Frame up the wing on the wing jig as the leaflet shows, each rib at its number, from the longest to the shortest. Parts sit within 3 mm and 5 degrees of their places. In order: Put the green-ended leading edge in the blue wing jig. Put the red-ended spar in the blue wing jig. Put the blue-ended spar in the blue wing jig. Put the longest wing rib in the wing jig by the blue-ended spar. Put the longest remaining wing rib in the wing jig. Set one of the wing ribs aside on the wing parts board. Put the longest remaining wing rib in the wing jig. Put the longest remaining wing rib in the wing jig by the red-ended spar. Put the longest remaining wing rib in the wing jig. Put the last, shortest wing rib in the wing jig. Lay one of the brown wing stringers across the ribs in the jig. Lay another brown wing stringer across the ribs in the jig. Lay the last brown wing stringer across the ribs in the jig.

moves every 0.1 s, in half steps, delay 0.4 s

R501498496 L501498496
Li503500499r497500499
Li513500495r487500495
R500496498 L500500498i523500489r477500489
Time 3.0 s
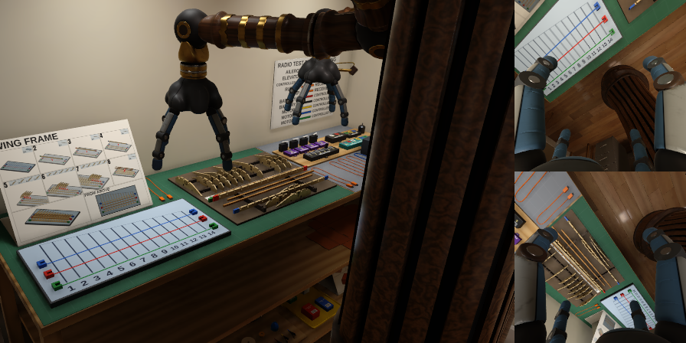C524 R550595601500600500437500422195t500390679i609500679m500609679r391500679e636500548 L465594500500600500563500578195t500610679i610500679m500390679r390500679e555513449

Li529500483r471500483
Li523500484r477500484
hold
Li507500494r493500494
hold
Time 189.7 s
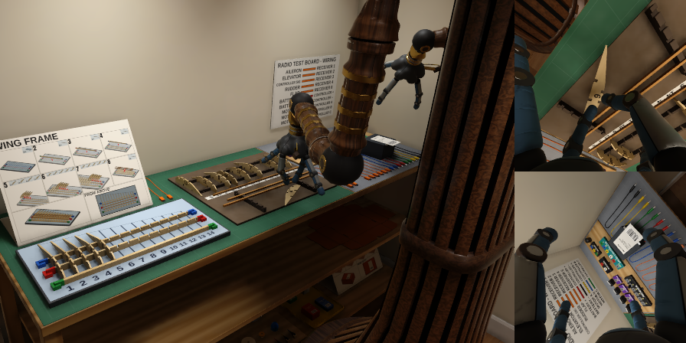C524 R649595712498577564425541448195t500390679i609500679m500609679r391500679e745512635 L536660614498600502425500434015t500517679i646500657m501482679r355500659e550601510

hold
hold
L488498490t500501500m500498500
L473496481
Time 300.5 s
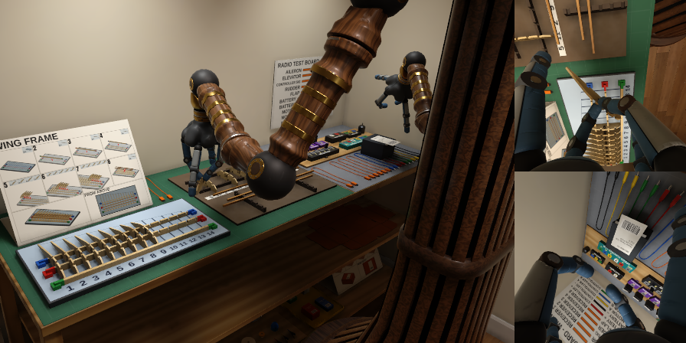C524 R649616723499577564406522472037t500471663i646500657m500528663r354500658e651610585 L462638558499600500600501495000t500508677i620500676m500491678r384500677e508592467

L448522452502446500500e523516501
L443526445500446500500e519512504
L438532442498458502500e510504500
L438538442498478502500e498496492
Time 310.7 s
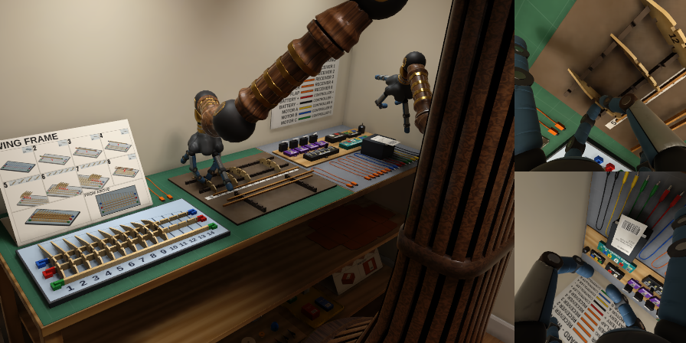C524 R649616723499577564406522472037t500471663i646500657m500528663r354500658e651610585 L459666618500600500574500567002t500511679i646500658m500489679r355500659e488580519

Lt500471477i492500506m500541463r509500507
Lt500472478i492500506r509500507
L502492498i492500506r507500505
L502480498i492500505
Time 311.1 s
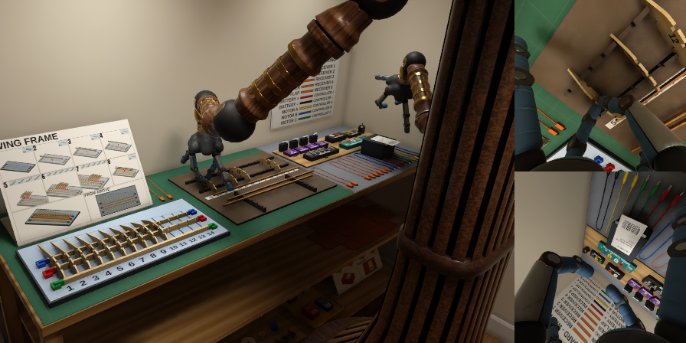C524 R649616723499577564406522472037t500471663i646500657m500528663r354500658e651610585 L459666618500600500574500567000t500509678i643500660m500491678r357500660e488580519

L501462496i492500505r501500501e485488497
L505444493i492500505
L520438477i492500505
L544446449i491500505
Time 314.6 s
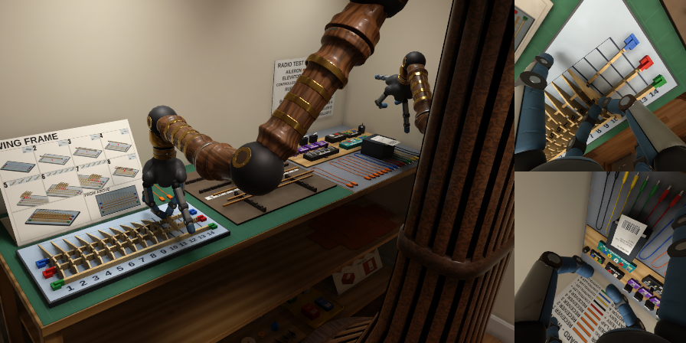C524 R649616723499577564406522472037t500471663i646500657m500528663r354500658e651610585 L439658537500600500573500568000t500508677i616500677m500491678r371500671e503584456

L502514500495504507500
L502514500
L502512500
L502508500
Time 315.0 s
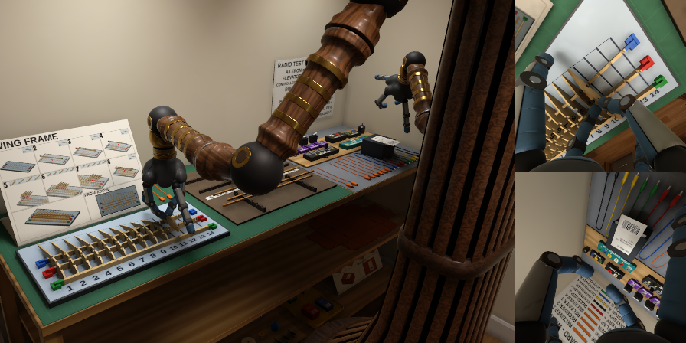C524 R649616723499577564406522472037t500471663i646500657m500528663r354500658e651610585 L439660538498600498574503567000t500508677i616500677m500491678r371500671e503584456

L502504502
L503502503
L502502498
L501504494
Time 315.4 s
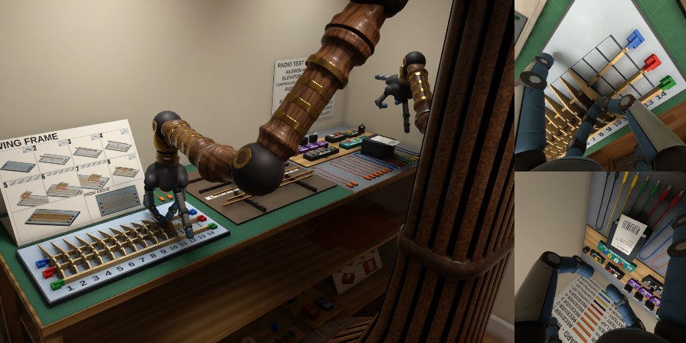C524 R649616723499577564406522472037t500471663i646500657m500528663r354500658e651610585 L439663538496600497575505566000t500508677i616500677m500491678r371500671e504585456

L502504498
L502504502e492496502
L502504502
L502502500
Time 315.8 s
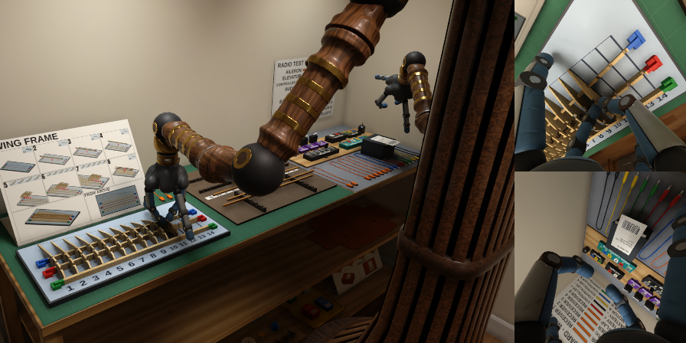C524 R649616723499577564406522472037t500471663i646500657m500528663r354500658e651610585 L439664538496600497575505566000t500508677i616500677m500491678r371500671e504585456

hold
L504496499
hold
L502496500
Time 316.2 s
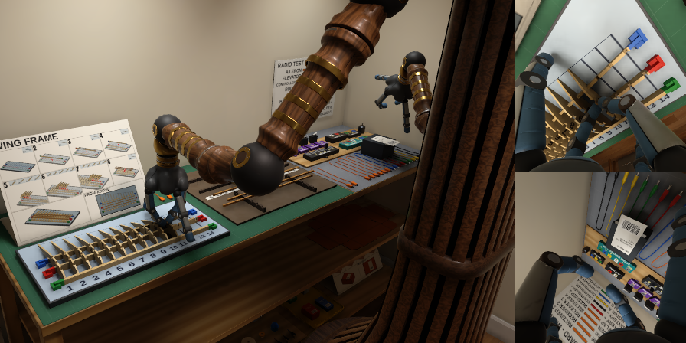C524 R649616723499577564406522472037t500471663i646500657m500528663r354500658e651610585 L439665538496600497575505566000t500508677i616500677m500491678r371500671e504585456

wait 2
Lt500479485m500533474
Lt500493496m500512493
Lt500501500m500499500
Lt500501500m500499500
Lt500501499m500499499
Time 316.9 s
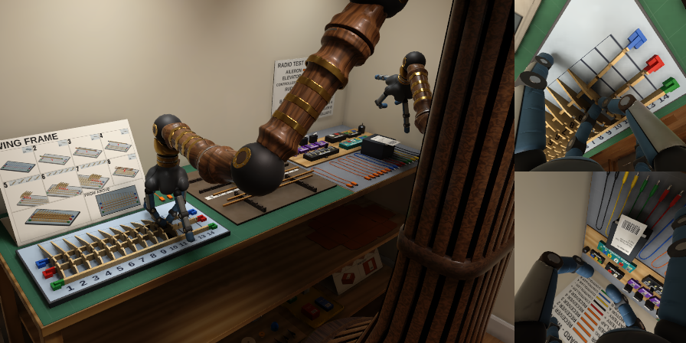C524 R649616723499577564406522472037t500471663i646500657m500528663r354500658e651610585 L439665538496600497575505566000t500508677i616500677m500491678r371500671e504585456

Lt500502499m500499499
Lm500498499
hold
Li504500498m500498500r498500499
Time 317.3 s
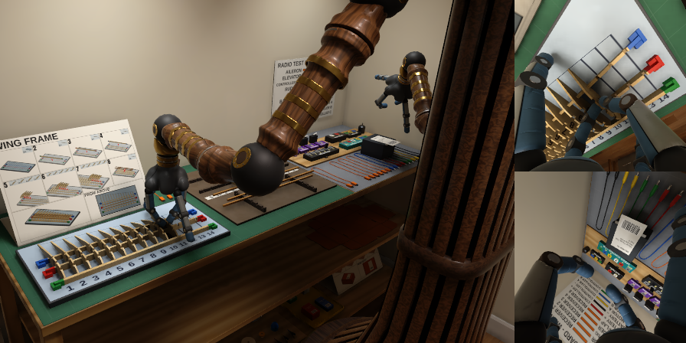C524 R649616723499577564406522472037t500471663i646500657m500528663r354500658e651610585 L439665538496600497575505566002t500510678i616500677m500489678r371500671e504585456

L502494500t500501501i516500491m500498501r491500493
L502490500t500502501i521500487m500498501r488500491
L502484498t500503501i520500487m500498501r490500492
L502480498t500502501i515500489r493500494
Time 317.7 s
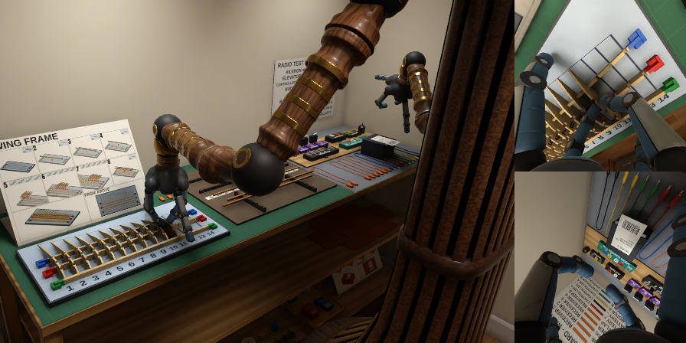C524 R649616723499577564406522472037t500471663i646500657m500528663r354500658e651610585 L439665538496600497575505566005t500512677i617500677m500487677r370500670e504585456

L502474500i510500492r495500496
L505468505r495500496
L513464522i503500497
L522464546r495500496e481496525
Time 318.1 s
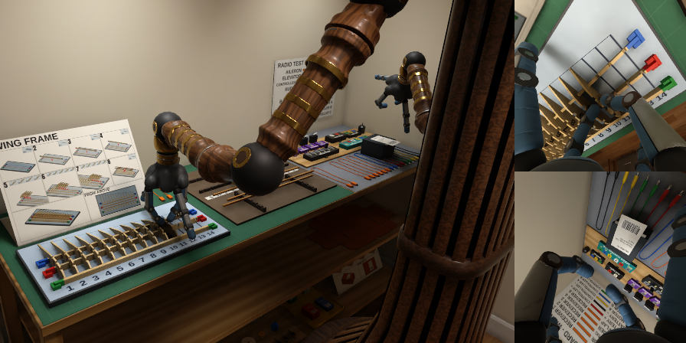C524 R649616723499577564406522472037t500471663i646500657m500528663r354500658e651610585 L439662537496600497575505566010t500515678i640500663m500485678r362500665e504585456

L535476574i501500499r496500496e477502546
L546488596e477510564
L556496613r496500496e480516576
L556498617r497500497e482514584
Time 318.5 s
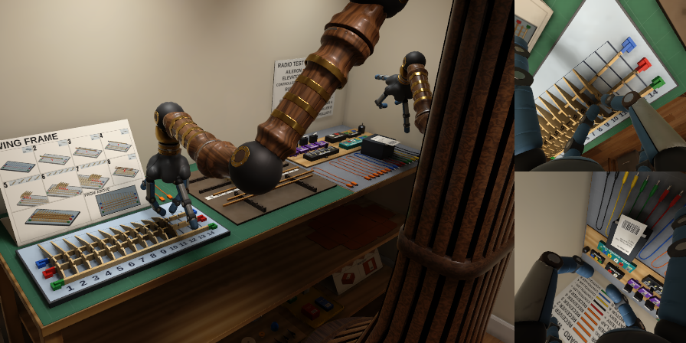C524 R649616723499577564406522472037t500471663i646500657m500528663r354500658e651610585 L441655543496600497575505566010t500515679i645500658m500485678r358500661e502584458

L556498617502500500500e482510588
L556498617503500497500e483506590
L556498617r497500497e483502592
L556498617504500499500e486496593
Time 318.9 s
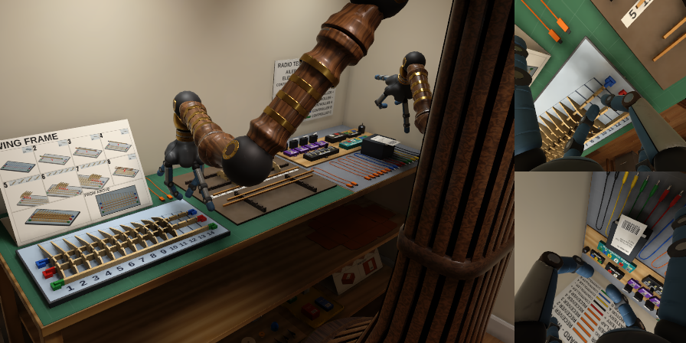C524 R649616723499577564406522472037t500471663i646500657m500528663r354500658e651610585 L452653566496600496575506566010t500515679i646500657m500485678r358500661e497587473

L556498617504500499500r497500497e488492595
L556498617504500499500r497500497e489488599
L554498617504500499500r497500497e489482601
L554498617r497500497e494478604
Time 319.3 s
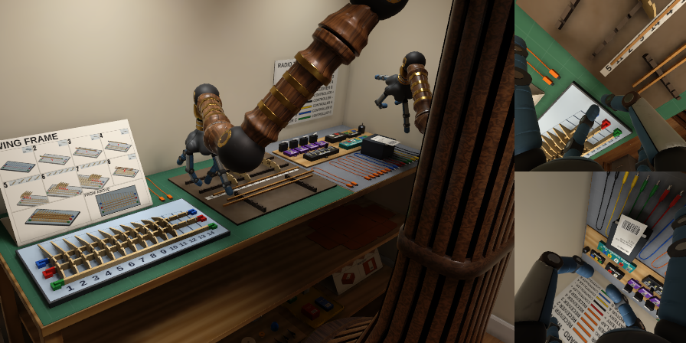C524 R649616723499577564406522472037t500471663i646500657m500528663r354500658e651610585 L464653592498600497574503567010t500515679i646500657m500485678r360500663e493587494

L554498617504502499500r497500497e499474605
L554498613r496500496e504472603
L547502600504500499500e510472594
L539508584r494500495e514474581
